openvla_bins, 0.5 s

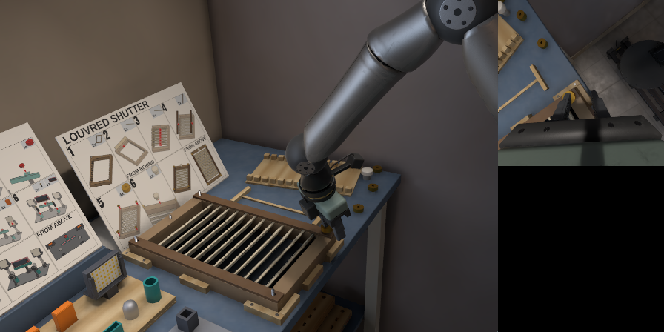R 178 130 1022, 33 68 65, 45 50 -74, 38. Base. Camera 1459, -8 -89 -45

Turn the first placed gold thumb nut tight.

141 122 139 127 121 124 88 128 128 128
